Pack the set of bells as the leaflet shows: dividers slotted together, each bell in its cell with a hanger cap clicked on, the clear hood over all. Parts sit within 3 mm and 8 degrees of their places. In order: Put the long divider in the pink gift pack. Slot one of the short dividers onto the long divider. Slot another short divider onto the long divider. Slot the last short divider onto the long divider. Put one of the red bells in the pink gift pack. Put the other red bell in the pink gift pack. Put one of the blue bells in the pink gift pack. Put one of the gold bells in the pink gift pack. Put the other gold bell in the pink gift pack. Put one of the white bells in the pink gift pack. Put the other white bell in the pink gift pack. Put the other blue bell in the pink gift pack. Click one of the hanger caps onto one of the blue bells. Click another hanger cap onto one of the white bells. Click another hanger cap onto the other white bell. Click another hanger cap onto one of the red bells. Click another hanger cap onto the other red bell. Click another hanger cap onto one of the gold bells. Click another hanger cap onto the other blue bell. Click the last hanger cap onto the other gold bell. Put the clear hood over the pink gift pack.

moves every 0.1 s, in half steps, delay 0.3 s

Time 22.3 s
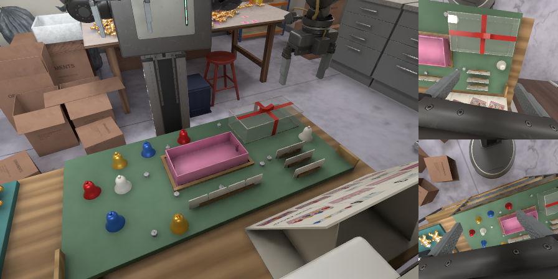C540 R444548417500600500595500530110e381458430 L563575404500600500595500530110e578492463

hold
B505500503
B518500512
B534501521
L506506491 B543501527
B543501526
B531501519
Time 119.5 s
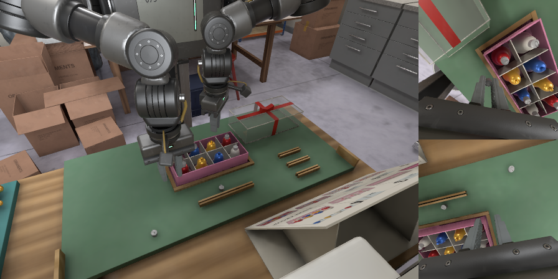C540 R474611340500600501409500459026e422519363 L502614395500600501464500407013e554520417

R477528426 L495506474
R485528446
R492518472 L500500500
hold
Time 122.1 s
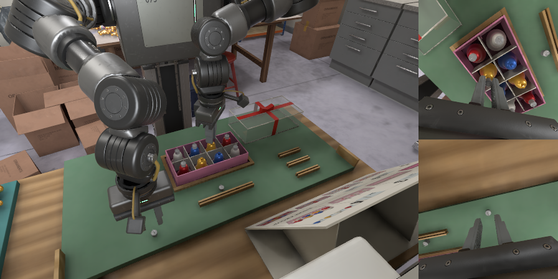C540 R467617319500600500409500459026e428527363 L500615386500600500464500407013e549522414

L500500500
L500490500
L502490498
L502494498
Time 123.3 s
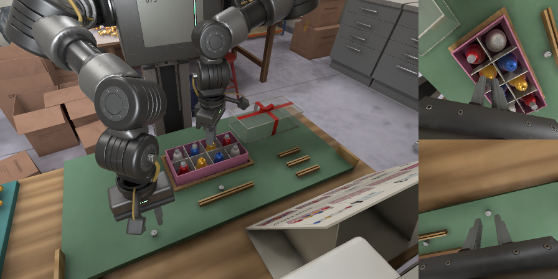C540 R467617318500600500409500459026e428527363 L500616386500600500464500407013e549523414

L500514500
L500516500
hold
L500510500
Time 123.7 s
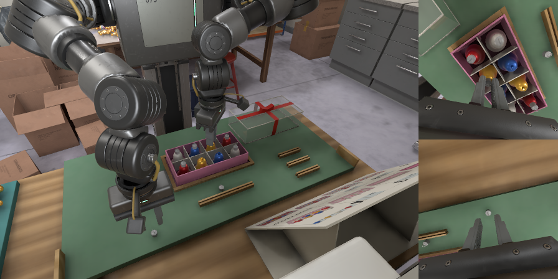C540 R467617319500600500409500459026e428527363 L500617386500600500464500407013e549524414

L502494500
L502480500
L500476500
hold
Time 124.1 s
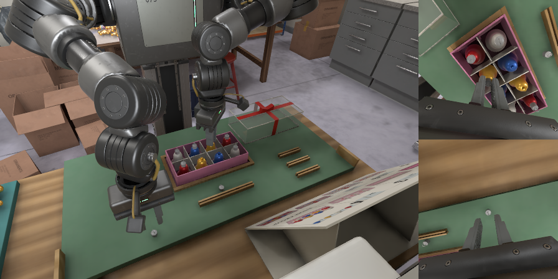C540 R467617319500600500409500459026e428527363 L500617386500600499464499407013e549524414

hold
hold
hold
R500518500 L500508500
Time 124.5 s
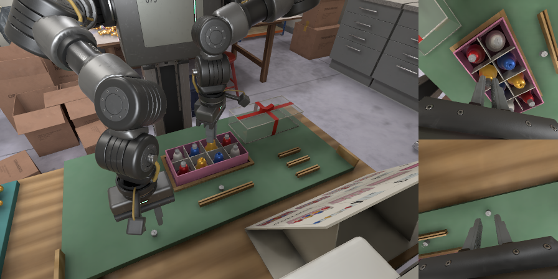C540 R467617319500600500409500459026e428527363 L500614386500600500464500407013e549522415

R500536500 L500514502
R500548500 L498516502
R500546498 L498512498
R500536500 L500508498
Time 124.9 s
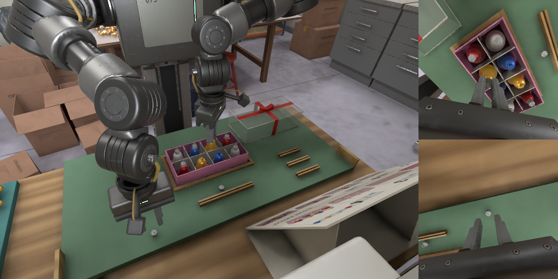C540 R467619319500600500409500459026e428529363 L500615386500600500464500407013e549523414

R500522500500500500474 L500502500500500500513
L500500502
hold
R500500500
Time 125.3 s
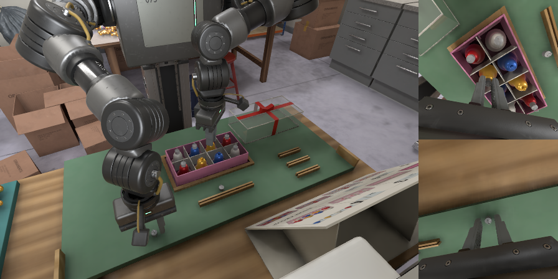C540 R467627318500600500409500459026e429535363 L500617385500600500464500407013e549524414

R502496502 L500494500500500500510
R512476519 L500464500e499468506
R527456538 L507432506500496500500
R544452564 L535432528500482500500e537436528
